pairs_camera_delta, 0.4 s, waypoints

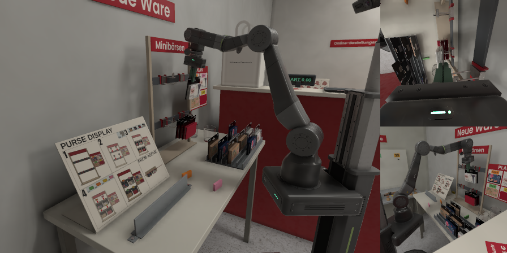R 10 -260 1215, -16 92 36, -86 -31 40, 1. Base. Camera 524, 1 -96 -29

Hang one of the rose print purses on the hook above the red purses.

position x=-16 y=+7 z=+11 grip=-1 | base forward=+0 left=+0 turn_left=+0.0
